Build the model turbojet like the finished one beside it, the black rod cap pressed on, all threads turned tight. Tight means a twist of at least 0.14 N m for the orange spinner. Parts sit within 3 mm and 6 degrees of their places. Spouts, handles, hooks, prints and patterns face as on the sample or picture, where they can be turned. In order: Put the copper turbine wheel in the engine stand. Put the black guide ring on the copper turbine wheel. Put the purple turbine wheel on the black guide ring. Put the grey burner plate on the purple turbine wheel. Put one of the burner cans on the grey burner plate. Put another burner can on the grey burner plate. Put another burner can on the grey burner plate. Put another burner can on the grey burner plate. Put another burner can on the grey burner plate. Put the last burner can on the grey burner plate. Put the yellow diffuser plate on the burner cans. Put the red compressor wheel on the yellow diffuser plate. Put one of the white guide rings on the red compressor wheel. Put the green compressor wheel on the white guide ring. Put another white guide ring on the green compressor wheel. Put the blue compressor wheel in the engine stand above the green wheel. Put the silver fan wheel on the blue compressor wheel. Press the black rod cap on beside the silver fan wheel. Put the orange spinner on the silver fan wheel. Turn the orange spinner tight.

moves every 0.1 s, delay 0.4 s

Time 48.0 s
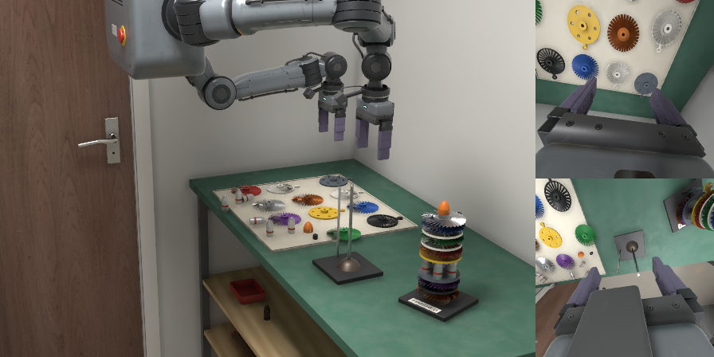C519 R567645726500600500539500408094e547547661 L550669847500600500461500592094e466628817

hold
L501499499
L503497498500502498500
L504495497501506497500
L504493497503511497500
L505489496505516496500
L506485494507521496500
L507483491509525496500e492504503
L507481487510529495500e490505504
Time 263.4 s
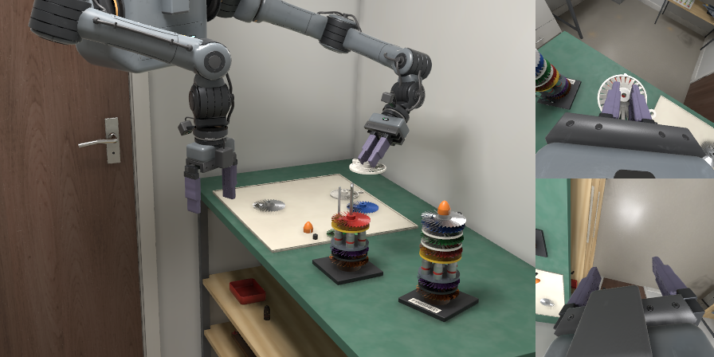C519 R475645637500600500437500422094e409548623 L562650721449564443426500567019e551586817

L499507499
hold
L500500500
hold
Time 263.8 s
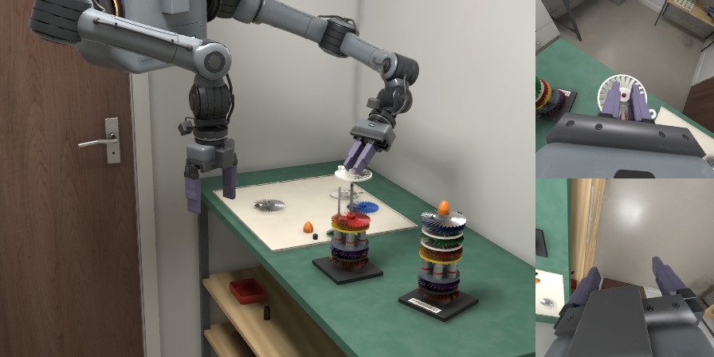C519 R475645637500600500437500422094e409548623 L553651712449564443426500567019e551589814

hold
L500502500
L500505500
L500506500
L500505500
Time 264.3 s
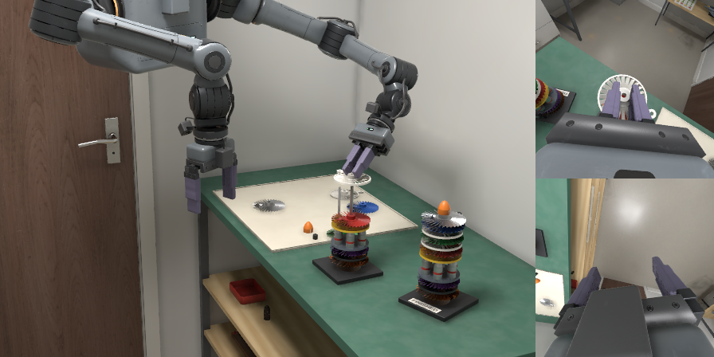C519 R475645637500600500437500422094e409548623 L552653711449564443426500567019e551590813

L500505500501500498500
L499506500503500497500
L499505499504500497500
L499505499504500497500
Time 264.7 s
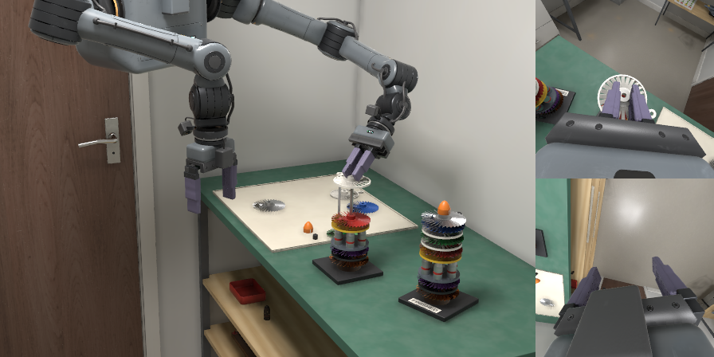C519 R475645637500600500437500422094e409548623 L552655711449564443426500567019e550591813

L499505499
hold
L499503500498501501500
L500504500496501503500
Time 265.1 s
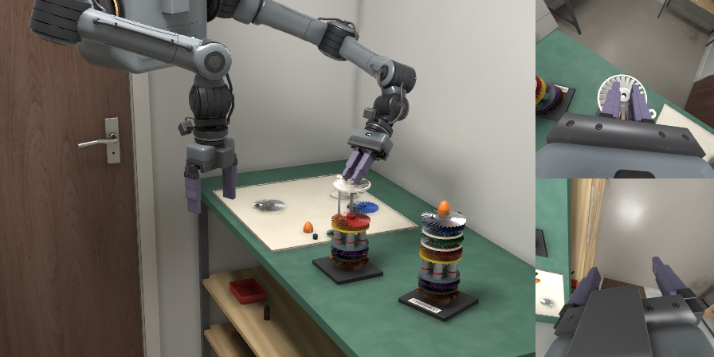C519 R475645637500600500437500422094e409548623 L552658711452569446426500567019e551591812

L500505500496500504500
L500505500497500503500
L500505500
L500505500
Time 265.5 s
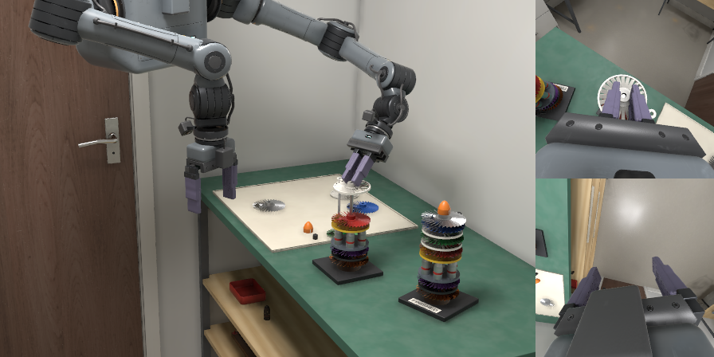C519 R475645637500600500437500422094e409548623 L552659711451568446426501568019e551591812

L500505500
L500505500
L500505500
L500506500
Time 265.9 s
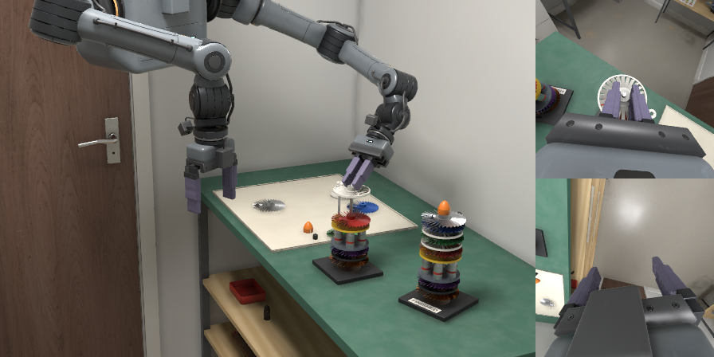C519 R475645637500600500437500422094e409548623 L552661711449565444426500568019e550592811

L500506500
L500505500
L500503500
hold
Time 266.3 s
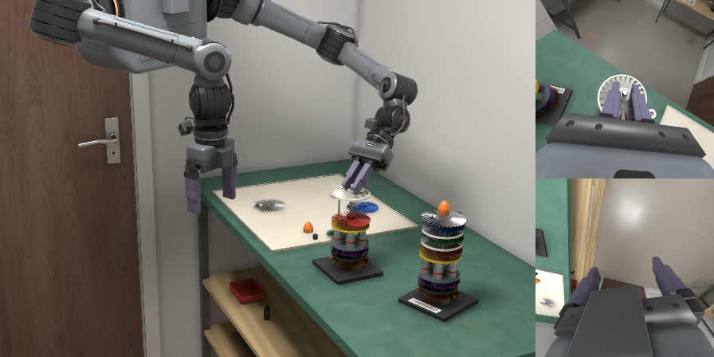C519 R475645637500600500437500422094e409548623 L552664711449565444426500568019e550593810

hold
L500505500
L500511500
L499518500
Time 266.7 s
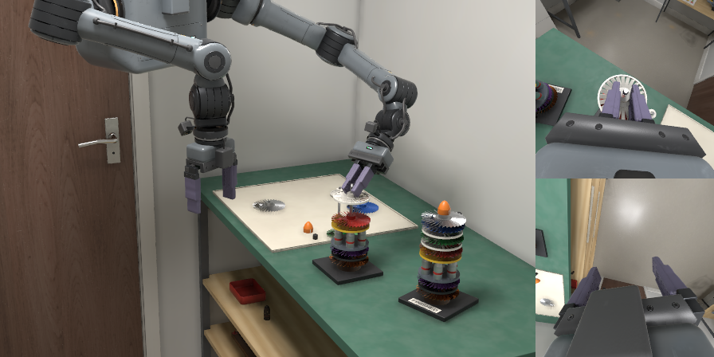C519 R475645637500600500437500422094e409548623 L552665711449565444426500568019e549594810

L500522500
L500519500
L500513499500500500515
L500506500
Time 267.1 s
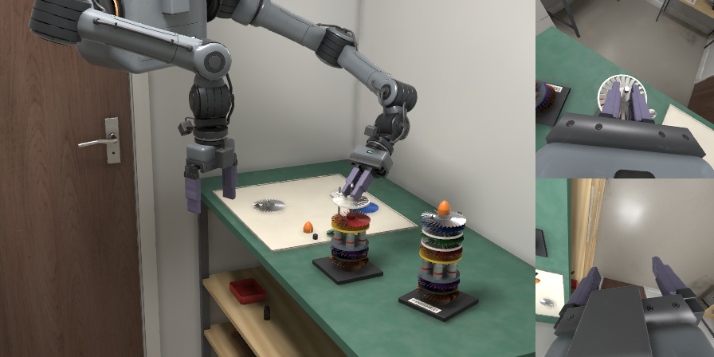C519 R475645637500600500437500422094e409548623 L553669711449565444426501568019e549595809

hold
hold
L500500500
hold
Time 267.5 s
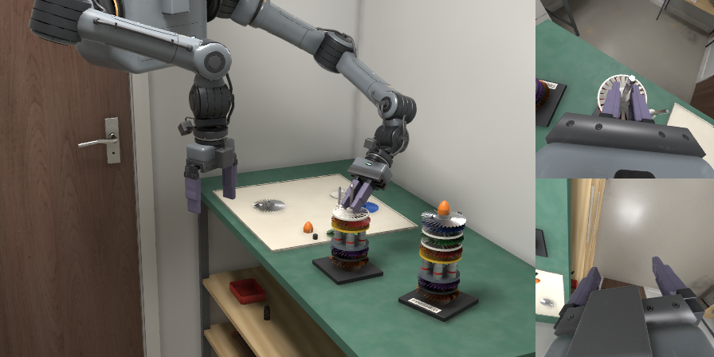C519 R475645637500600500437500422094e409548623 L553676711449565444426500568019e548597805

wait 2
L505496505
L510491511500499500500
L515489521500497500500
L515493529500495500500
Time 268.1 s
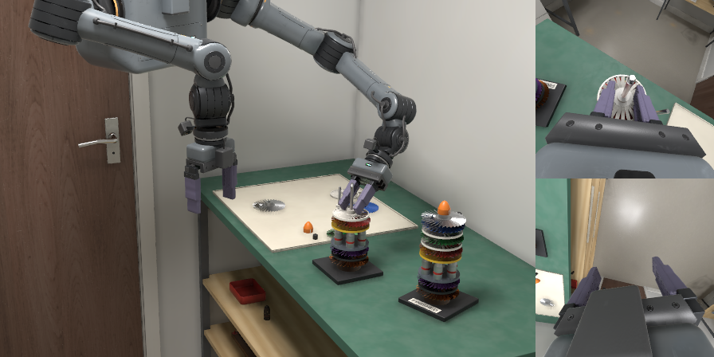C519 R475645637500600500437500422094e409548623 L552676711449565444426500568034e548598805

L510506534500490500500
L502519536500486501500
L497527538499483501500
L497528539499482500500
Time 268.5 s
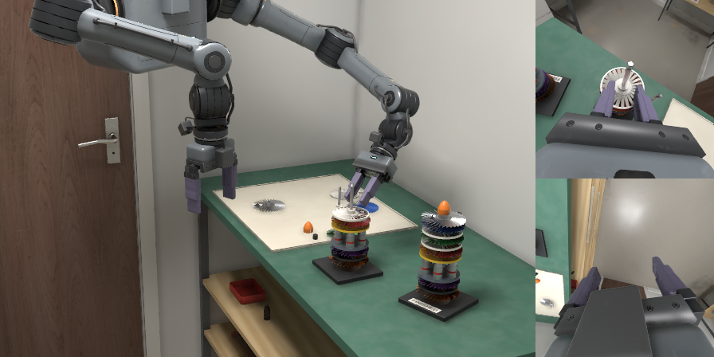C519 R475645636500600500437500422094e409548623 L557673718450565442424500565034e549595810

L497529540500481500500
L497529539500481500500
L497529539500482500500
L497530539500482499500
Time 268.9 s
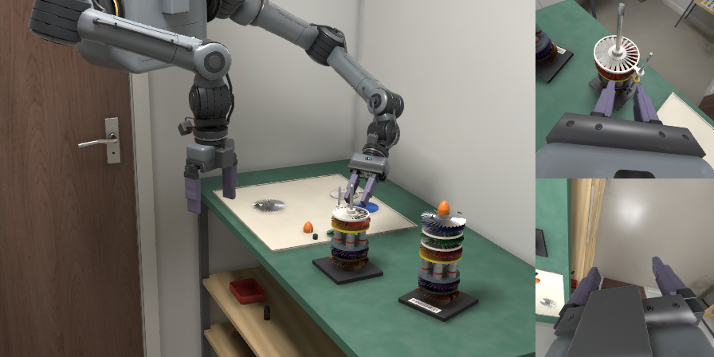C519 R475645637500600500437500422094e409548623 L558681734464564432412500547034e543597830

L497530538499482499500
L497529535499484500500
L499524524500489500500
L500518511500494500500
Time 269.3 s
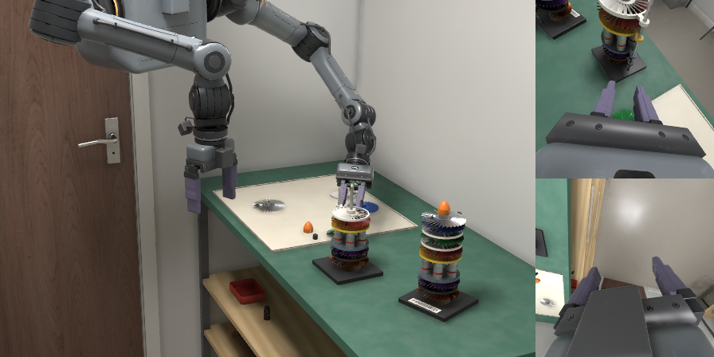C519 R475645637500600500437500422094e409548623 L557694752484565425402500521034e533598847

L500510503
hold
hold
hold
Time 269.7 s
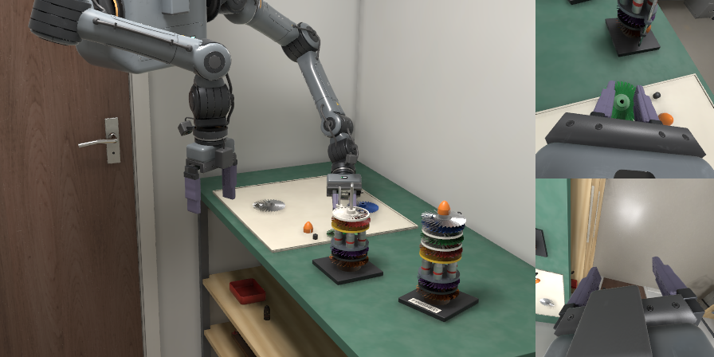C519 R475645637500600500437500422094e409548623 L556706765500564423400500501034e526599855

L499506500499500499500
L499511500498500499500
L498513500498500499500
L500511500498500499500
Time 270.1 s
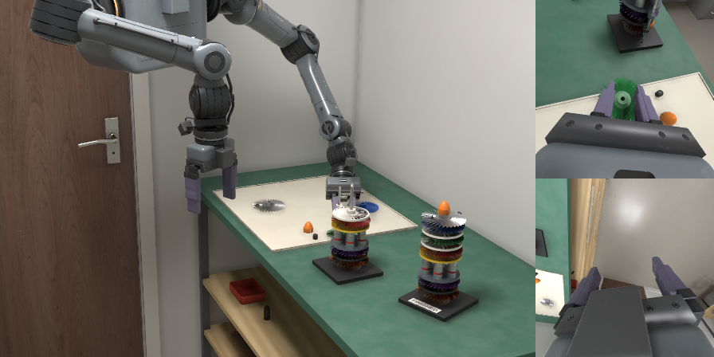C519 R475645637500600500437500422094e409548623 L556707765500564423400500500034e525601854

L500507500
hold
hold
L500500500500500500466
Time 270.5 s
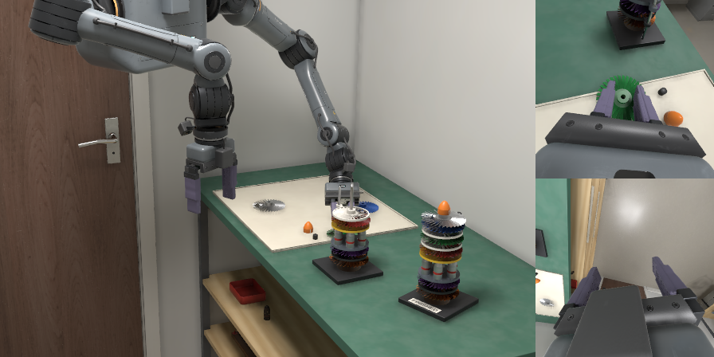C519 R475645637500600500437500422094e409548623 L555712765501562422400502500034e524604853

hold
hold
hold
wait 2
L500499500
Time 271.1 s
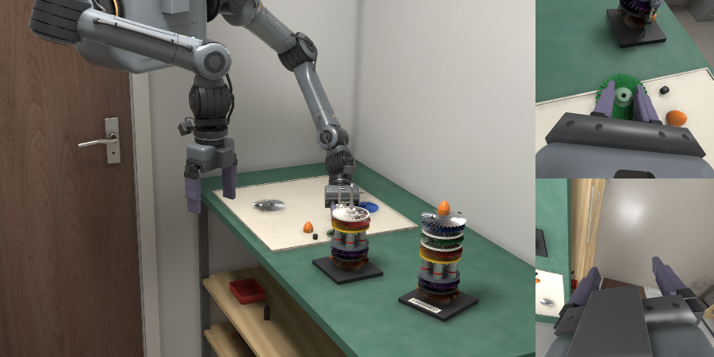C519 R475645637500600500437500422094e409548623 L555713765501561421400502500034e523606852

L500492500501500500500
L500485500502500501500
L501479501502500501500
L500476499502500501500
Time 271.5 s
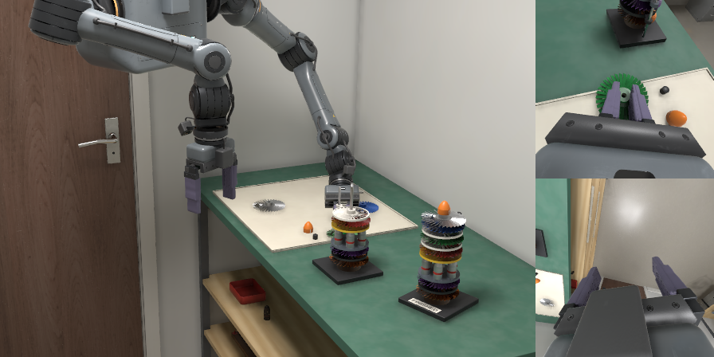C519 R475645637500600500437500422094e409548623 L555713765501562421400502500019e523606852

L499475498501501501500
L500474497500502500500
L500474496500503500500
L500474494500503500500
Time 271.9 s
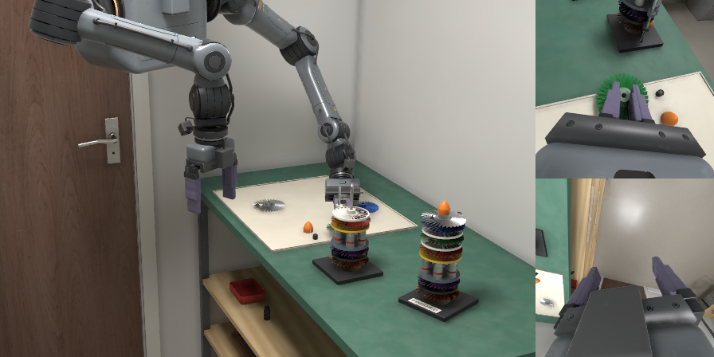C519 R475645637500600500437500422094e409548623 L555707765501563423400501499019e525601855

L499471490500505500500
L499468486500507500500
L499463478500511500500
L498459471500515501500
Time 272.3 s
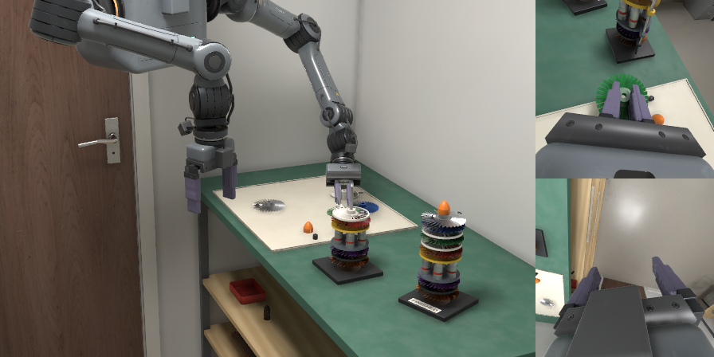C519 R475645637500600500437500422094e409548623 L555696764499564423400500502019e527592858

L497459467500517501500
L497460466500518500500
L497461464500519500500
L498463464500519500500
